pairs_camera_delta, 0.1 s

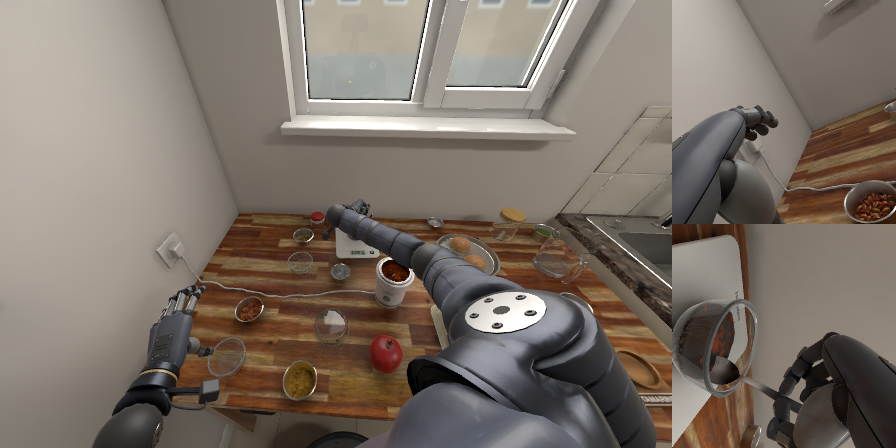R 131 -15 887, 80 34 50, -18 -65 74, 0, tips 19 35 107, 19 54 108, 7 44 65, -10 42 58, -21 41 53. L -303 220 520, -2 14 99, 24 96 -13, 96, tips 15 23 117, 21 -117 117, 4 -117 118, -13 -118 115, -27 -112 97. Base. Head -37 41. Camera 681, 0 -75 -66

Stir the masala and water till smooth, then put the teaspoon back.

R: position x=-31 y=+3 z=-8 rotation rx=+0.0 ry=+1.3 rz=-1.5 thumb thumb_x=+0 thumb_y=+4 thumb_z=-2 index index_x=+1 index_y=-5 index_z=-3 middle middle_x=-1 middle_y=+0 middle_z=+0 ring ring_x=+0 ring_y=+0 ring_z=-1 little little_x=+0 little_y=+0 little_z=-1 | L: position x=+0 y=+0 z=+0 thumb thumb_x=-1 thumb_y=+0 thumb_z=+0 index index_x=+0 index_y=-1 index_z=-1 middle middle_x=+0 middle_y=+0 middle_z=+0 little little_x=-1 little_y=-2 little_z=-2
